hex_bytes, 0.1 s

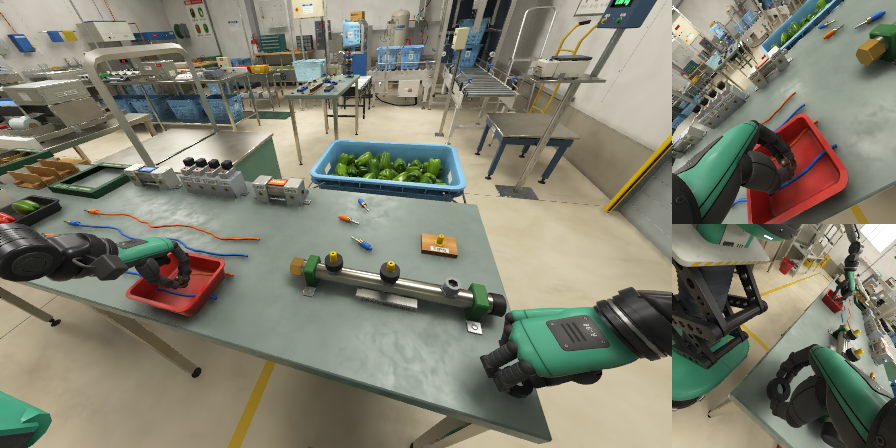R 238 388 97, 1 100 -1, -100 1 8, 29, tips 15 25 124, 24 69 125, 7 69 125, -10 43 56, -22 42 51. L -354 378 281, 0 100 -1, -27 -1 -96, 5, tips 15 -38 124, 24 -57 125, 7 -60 125, -10 -43 56, -22 -42 51. Base. Head 15 29. Camera 425, -4 65 76, 100 6 0

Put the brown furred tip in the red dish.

800800800800800800DB98008008008008008008008008008008008008008008007FD8018377FF8107E5FFF7FA83D8148077E58068037DA80E800800800800800800800800800800800
